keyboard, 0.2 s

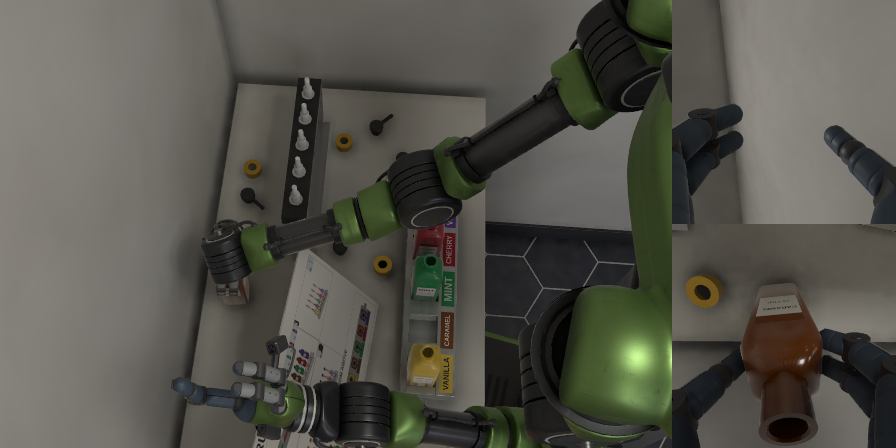R -233 1418 547, -14 99 -4, 5 -4 -100, 51, tips 0 -35 145, 12 33 147, -12 33 147. L -149 857 197, -47 -88 1, -88 47 2, 63, tips 0 41 146, 12 -40 147, -12 -40 146. Base. Camera 1548, -1 91 41, 100 1 0

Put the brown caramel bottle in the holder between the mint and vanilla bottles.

R> a1 r4 x17 thumb 0 18 -7 index 0 -14 -3 middle 0 -15 -3
